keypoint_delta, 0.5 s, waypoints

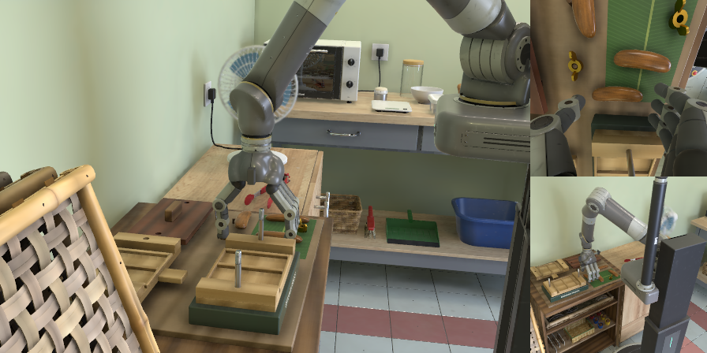R -4 486 1183, 2 100 -1, 99 -2 -15, 115, tips 0 -70 176, 30 68 178, 0 68 178, -30 68 178. Base. Camera 545, 1 30 96, 100 -3 0

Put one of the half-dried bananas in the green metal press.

R500525500513501497486501503t500504500i500497500m500497500r500497500 B500500500
